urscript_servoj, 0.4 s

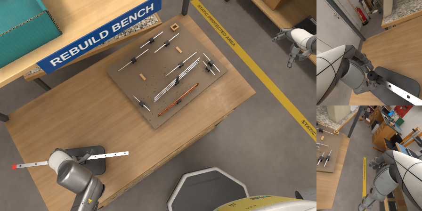R joints 69 73 -38 99 -107 86 -141, 632 -297 276, 0 0 -100, 100 0 0, 104, tips 9 -10 133, 25 112 135, 7 113 135, -11 113 131. L joints 58 125 -82 135 54 -55 95, 421 607 160, 0 0 -100, -66 -75 0, 31, tips 15 -27 134, 25 -74 135, 7 -75 135, -11 -43 71. Torso joints 611. Base. Camera 272 295 1098, 29 -7 -95, -23 -97 0
servoj([1.2042, 1.2792, -0.6662, 1.7337, -1.8622, 1.4966, -2.4662]) # right
rq_move(0) # right
set_thumb([0.009, -0.010, 0.133]) # right
set_index([0.025, 0.112, 0.135]) # right
set_middle([0.007, 0.113, 0.135]) # right
set_ring([-0.011, 0.113, 0.131]) # right
servoj([1.0191, 2.1794, -1.4311, 2.3492, 0.9457, -0.9599, 1.6528]) # left
rq_move(178) # left
set_thumb([0.015, -0.027, 0.134]) # left
set_index([0.025, -0.074, 0.135]) # left
set_middle([0.007, -0.075, 0.135]) # left
set_ring([-0.011, -0.043, 0.071]) # left
set_torso([0.611])
set_base([0.000, 0.000, 0.0000])

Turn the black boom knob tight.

servoj([1.0637, 1.9236, -1.2711, 2.2661, 1.2423, -1.6757, 2.3623]) # left
set_thumb([0.014, -0.027, 0.134]) # left
set_index([0.025, -0.075, 0.135]) # left
set_base([0.000, 0.000, 0.0001])
